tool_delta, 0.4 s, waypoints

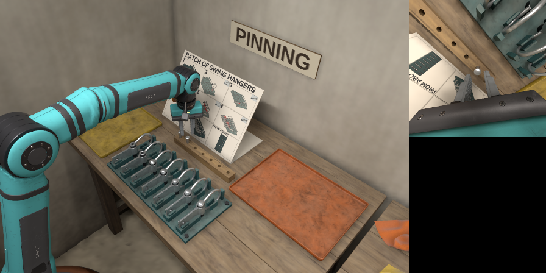R -65 812 953, 0 100 0, -97 0 -24, 28. Base. Camera 900, 0 66 75, 100 0 0

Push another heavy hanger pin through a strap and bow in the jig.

R503501521 B500500500
